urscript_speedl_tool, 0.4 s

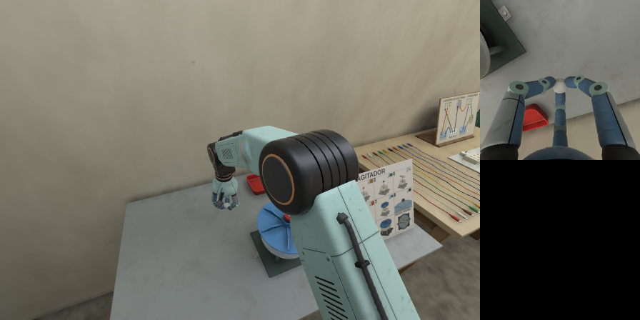R -52 585 473, 1 100 0, -80 1 61, 18, tips 0 -17 146, 14 9 146, -14 9 146. Base. Camera 721, 0 61 79, 100 0 0

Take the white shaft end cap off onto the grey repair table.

speedl(in_tool([0.027, 0.097, 0.174, 0.00, 0.01, 0.15]), a=5)
rq_move(250)
set_thumb([0.000, 0.000, 0.000])
set_index([0.000, 0.000, 0.000])
set_middle([0.000, 0.000, 0.000])
set_base([0.000, 0.000, 0.000])
